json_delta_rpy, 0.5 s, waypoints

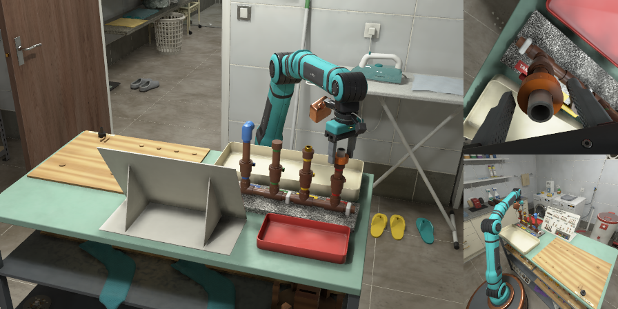R 441 665 1080, 0 0 -100, 98 -18 0, 65. Base. Camera 1664 1472 1811, -61 -65 -46, -73 68 2

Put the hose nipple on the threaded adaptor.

{"arm": {"position": {"x": -6.8, "y": -42.8, "z": 55.3}, "rotation": {"roll": 0.0, "pitch": -0.2, "yaw": 7.9}}, "base": {"forward": 0.0, "left": 0.1, "turn_left": 0.0}}
